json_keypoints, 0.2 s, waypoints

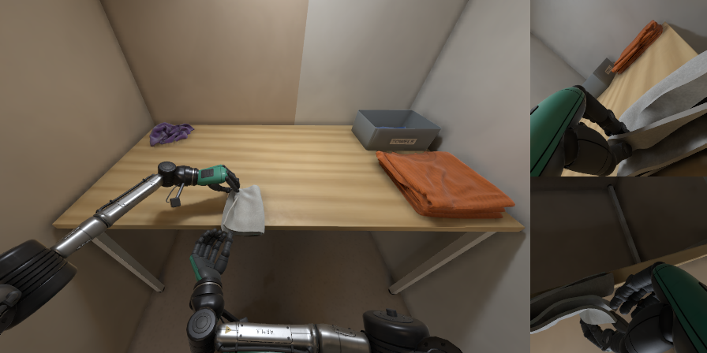R 407 115 40, 94 -30 14, 32 71 -63, 25, tips 15 27 124, 21 67 126, 4 67 125, -13 68 122, -28 70 110. L 594 114 39, 23 -50 -83, -9 84 -53, 1, tips 15 -38 124, 22 -54 127, 8 -54 127, -13 -47 122, -27 -49 109. Base. Head 0 34. Camera 142 0 504, 75 0 -66, 0 -100 0
{"right": {"points": [293.3, 150.9, 23.2, 399.4, 99.0, 54.3, 413.8, 131.1, 25.5], "thumb": [15.0, 26.8, 124.2], "index": [21.0, 67.0, 125.5], "middle": [4.3, 67.5, 125.0], "ring": [-12.9, 67.6, 121.5], "little": [-27.6, 69.5, 109.5]}, "left": {"points": [565.9, 174.2, 138.5, 592.9, 123.0, 32.8, 594.9, 105.0, 44.2], "thumb": [15.2, -37.7, 124.3], "index": [21.5, -54.2, 126.8], "middle": [8.2, -54.0, 127.1], "ring": [-12.6, -46.6, 122.0], "little": [-27.1, -49.3, 109.5]}, "base": [0.0, 0.0, 0.000], "head": [0.001, 0.602]}

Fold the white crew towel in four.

{"right": {"points": [292.5, 150.3, 24.7, 394.9, 89.3, 61.4, 416.6, 138.7, 19.4], "thumb": [15.0, 12.8, 124.2], "index": [21.0, 81.0, 125.5], "middle": [4.3, 80.5, 125.0], "ring": [-12.9, 80.6, 121.5], "little": [-26.6, 81.5, 109.5]}, "left": {"points": [565.1, 177.4, 139.0, 592.1, 125.4, 33.8, 594.0, 108.6, 44.5], "thumb": [16.2, -44.7, 120.3], "index": [20.5, -55.2, 125.8], "middle": [4.2, -60.0, 125.1], "ring": [-12.6, -59.6, 122.0], "little": [-29.1, -63.3, 110.5]}, "base": [-0.1, 0.0, 0.000]}
